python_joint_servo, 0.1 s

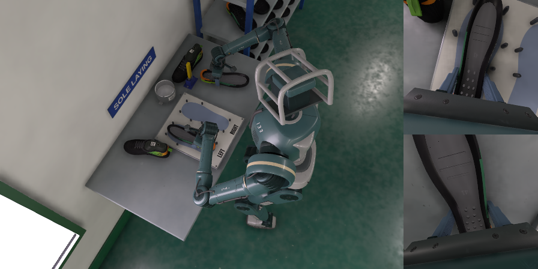R joints 48 74 -68 106 -106 76 -148, 388 -387 17, 0 -1 -100, 1 100 -1, 69. L joints 52 19 -79 109 -146 92 70, 414 4 31, 37 -7 -93, -20 -98 -1, 51. Torso joints 416. Base. Camera 110 713 1715, 15 -40 -90, -97 -24 -6
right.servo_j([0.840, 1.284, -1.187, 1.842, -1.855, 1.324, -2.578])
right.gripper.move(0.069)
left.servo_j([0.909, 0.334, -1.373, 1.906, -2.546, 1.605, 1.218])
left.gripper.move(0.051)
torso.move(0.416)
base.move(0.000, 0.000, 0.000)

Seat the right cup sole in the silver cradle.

right.servo_j([0.840, 1.284, -1.188, 1.842, -1.854, 1.325, -2.579])
right.gripper.move(0.044)
left.servo_j([0.907, 0.333, -1.378, 1.902, -2.549, 1.608, 1.218])
left.gripper.move(0.042)
